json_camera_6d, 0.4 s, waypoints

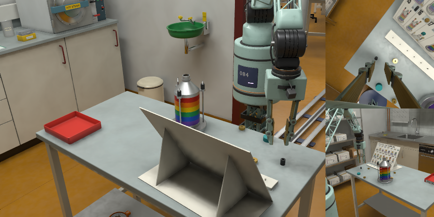R 409 101 1220, 6 89 46, -98 -3 19, 39. Base. Camera 756, -6 -90 -44
{"arm": {"position": [0.409, 0.101, 1.220], "rotation": [-0.179, 0.458, -0.871, -0.982, -0.029, 0.186], "gripper": 0.039}, "base": [0.000, 0.000, 0.000]}

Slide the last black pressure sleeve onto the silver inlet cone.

{"arm": {"position": [0.429, 0.133, 1.222], "rotation": [-0.163, 0.440, -0.883, -0.984, -0.009, 0.177], "gripper": 0.038}, "base": [0.000, 0.000, 0.000]}
